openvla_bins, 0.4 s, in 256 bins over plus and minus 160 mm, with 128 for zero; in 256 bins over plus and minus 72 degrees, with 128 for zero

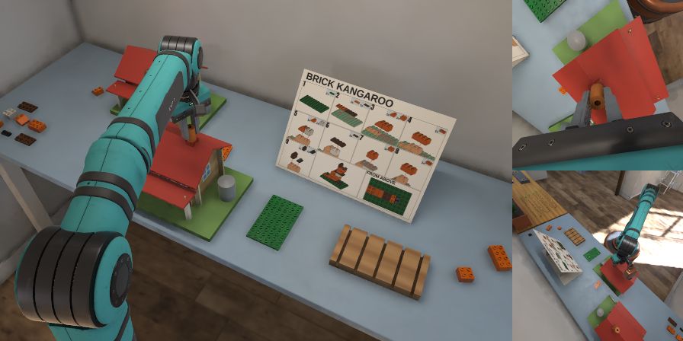R -168 -100 1119, -2 67 74, -74 49 -46, 22. Base. Camera 977, 0 -68 -74

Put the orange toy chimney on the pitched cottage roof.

128 128 128 128 128 128 85 128 128 128
